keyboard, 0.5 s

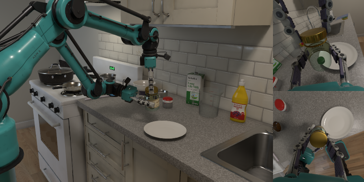R 73 307 1163, 7 99 15, -6 16 -99, 59. L 87 378 1169, 91 17 -38, -41 17 -90, 68. Camera 507, 0 27 96, 100 0 0

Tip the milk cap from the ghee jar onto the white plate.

R> r3 s1 x13 L> x12
